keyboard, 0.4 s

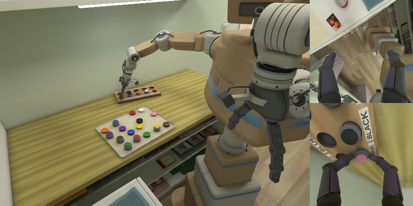R -246 621 1126, -34 94 1, -1 0 -100, 39, tips 0 -28 146, 0 28 147. L 193 291 292, 0 100 0, -17 0 98, 126, tips 0 75 146, 0 -74 147. Base. Camera 661, -2 52 85, 100 3 0

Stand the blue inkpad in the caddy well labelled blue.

R> r1 z7 thumb 0 -5 0 index 0 3 0
